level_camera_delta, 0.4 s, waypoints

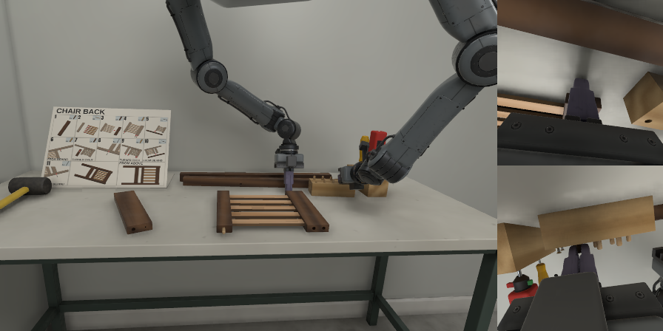R 336 284 969, -9 40 91, -100 0 -10, 6. L 152 331 973, 2 97 -26, 100 0 10, 0. Base. Camera 349, 1 25 97, 100 -4 0

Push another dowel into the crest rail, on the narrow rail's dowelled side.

R498470495498504504494 B500500500
